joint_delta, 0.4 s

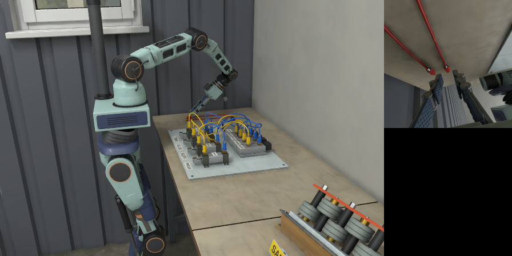R joints -23 70 15 62 11 86 31, 375 334 901, -71 3 -71, -4 -100 0, 28. Torso joints 437. Base. Camera -7 -1468 1454, 19 92 -33, 98 -21 -3

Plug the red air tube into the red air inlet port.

R493509501536501454494500 B500500500
